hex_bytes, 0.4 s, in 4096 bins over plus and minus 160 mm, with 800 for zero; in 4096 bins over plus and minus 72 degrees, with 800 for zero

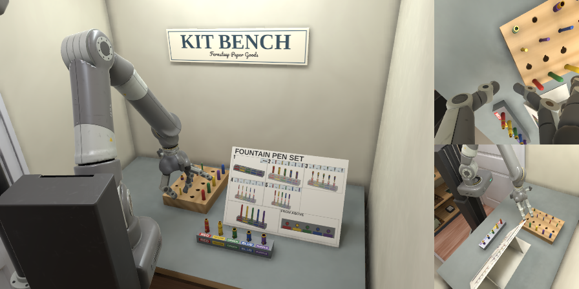R -192 749 1092, 5 100 3, 79 -6 61, 28, tips 0 -27 176, 30 124 157, 0 24 178, -30 125 157. Base. Camera 875, -3 45 89, 100 6 0

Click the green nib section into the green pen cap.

CB888D8817F97D7A73D0A800800800800800800800800800800800800800800800
